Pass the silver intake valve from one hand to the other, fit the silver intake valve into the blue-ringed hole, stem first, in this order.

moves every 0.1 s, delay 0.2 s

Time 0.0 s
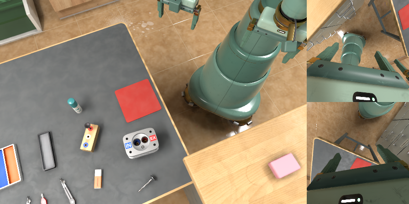C567 R520662389500600500590499456110e498582454 L577641342501600500411501545110e646602350

hold
R499499498500499501500
R498499496500497501500 L500499498500500501500
R496499492501494502500 L499499496500501502500
R493498486501491504500 L498499493501502503500
R490496481501488506500 L497499491501502504500
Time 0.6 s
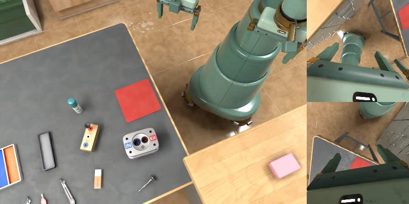C567 R519662388500600500591500457110e498583453 L577641342500600500411500545110e647602350

R488496478501485507500 L496499490501502505500
R488496476502483507500 L496498489501503505500
R487496475502483507500 L496498489501503505500
R487496475501483507500 L496498489500503505500
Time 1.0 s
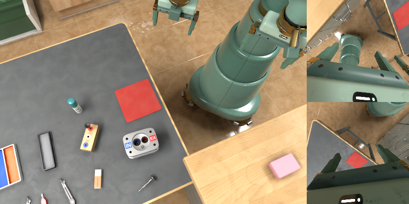C567 R514661379491600500597509477110e498585446 L575641338494600501412494548110e648602348

R487495474501483508500 L496498489501503506500
R487495474501483508500 L496498489501503506500
R487495474502484508500 L496498489501503505500
R487495475502484508500 L496498489500502505500
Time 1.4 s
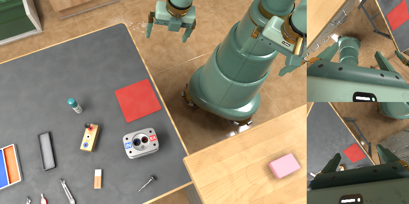C567 R509659368480598499598520503110e500587437 L573640333486599503416487552110e650601346

R488495475501483507500 L496498489501502505500
R488496475501483507500 L496498490501503505500
R487496475501484507500 L496497490501503506500
R487495475501484507500 L496498489501503506500
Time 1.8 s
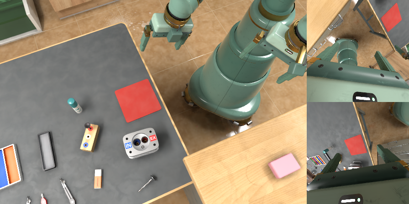C567 R503657357470595495591530527110e501587429 L572640328479598505419480555110e651601345

R488495474501484507500 L496498489501503505500
R488495474501483508500 L496498489501502505500
R488495474501483508500 L496498489501502505500
R488495475501484507500 L496498490500503505500
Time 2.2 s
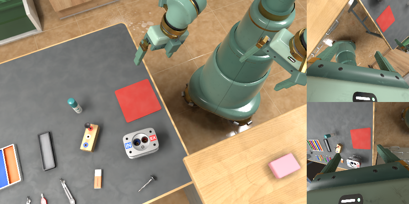C567 R498655346462592489579539548110e503586421 L570639324472596508423473558110e652600343

R488495475501484507500 L496497490500503506500
R488495474501483507500 L496498489501502506500
R489495474501483507500 L496498489501502505500
R489495474501483507500 L496497489501503505500
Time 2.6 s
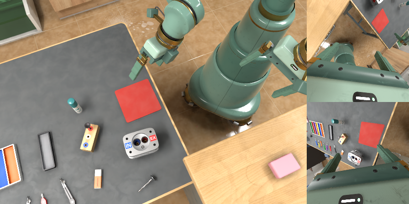C567 R493654335456588480560545567110e504585414 L568638319465593510428466561110e652599342

R488495474501484507500 L496498490501503505500
R489495474501484507500 L496498490501503505500
R489495473501483507500 L496497489501503506500
R489495473501482507500 L496497489501502506500
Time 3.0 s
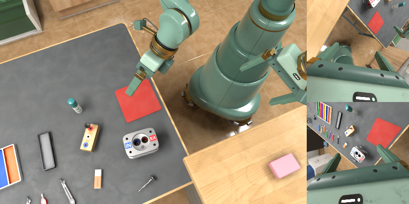C567 R488652323453583471536548580110e506582408 L566638314459590513433460563110e652598341

R489496474501483507500 L497498490501502505500
R489496474501483507500 L497498490500503505500
R490495474501483507500 L496497490500503505500
R491495476501485507500 L496497490501502505500
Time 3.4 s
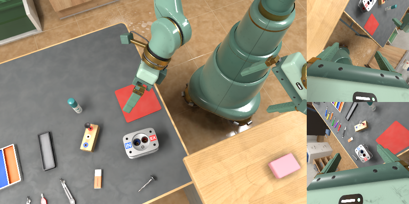C567 R483650311453579461510549587110e508579401 L565637310452586516439454565110e652597339

R492496479501487506500 L497498491501502504500
R494497484500490504500 L498499494501502503500
R496498490500493502500 L498498497500501502500
R498498496500496501500 L499499499
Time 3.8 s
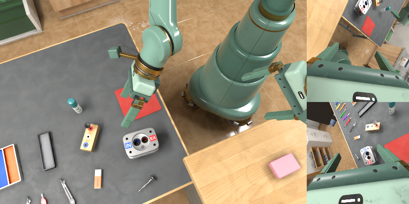C567 R479648301455575452486547587110e513577393 L563636305447583519445449566110e650595338

L500499500
hold
R500500500
hold
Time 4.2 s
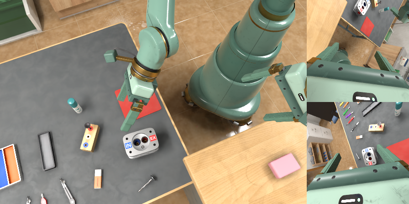C567 R478648299456575450481547586110e514576391 L563636305447582520446449567110e650595337

hold
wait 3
R501500501
hold
hold
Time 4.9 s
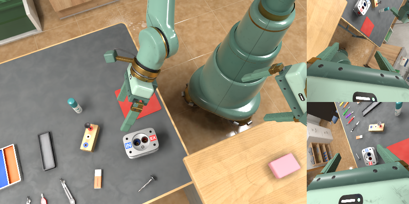C567 R478648299456575450481547586110e514576391 L563636305447582520446449567110e650595337

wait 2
L500499500
R500499501
Re494501502 Le500505500
R500499500
Re494504503 Le501507498
R500498500e493505504 Le501507497
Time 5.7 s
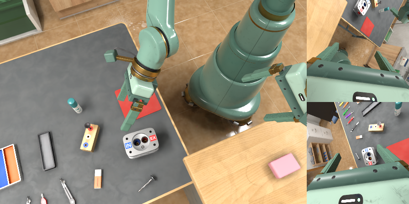C567 R478648300456575450481547586110e513576392 L563636305447582519446449567110e650595337

Re492506505 Le501508498
Re493505504 L500498501e501508497
Re493506504 Le501509497
Re492507504 Le501510496
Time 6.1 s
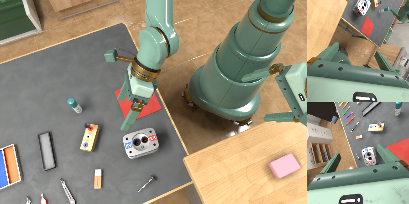C567 R478648300456575450481547586110e511578393 L563636305447582519446449567110e650598336

Re492508504 Le501510496
Re492509504 Le501511495
Re492509504 Le500511495
R500499500e491510504 Le500512494
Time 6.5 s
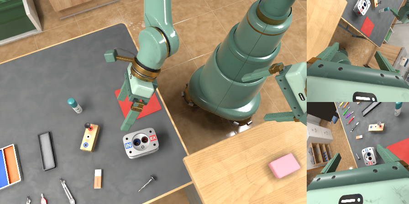C567 R478648300456575450481547586110e507581395 L563636305447582519446449567110e650602335

Re491511504 Le500513494
Re491511504 L501499500e500513493
R500498500e491511504 L500498500e500513493
Re492512503 Le500513492
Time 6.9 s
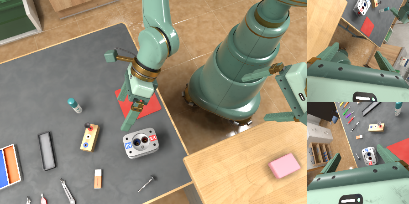C567 R478648300456575450481547586110e504586396 L563636305447582519446449567110e651608333

Re492513503 Le500514492
Re492513502 Le499514491
Re492513502 Le499514491
Re492513502 Le499513490
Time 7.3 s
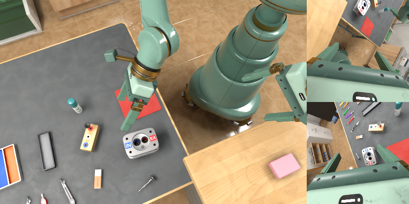C567 R478648300456575450481547586110e500591398 L563635305446582519446449567110e651613329

Re492513502 Le499513490
Re492513501 L501499501e499513490
Re493513501 Le499512489
Re493513501 Le499511489
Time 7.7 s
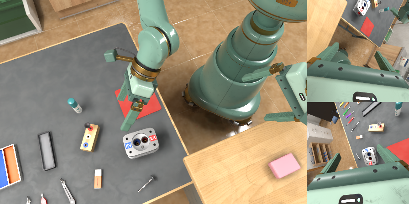C567 R478648300456575450481547586110e496596399 L563635305447582519446449567110e650619325

Re493513500 Le498511489
Re493514500 Le498511489
Re494514500 Le498511488
R500499500e494513499 Le498510488
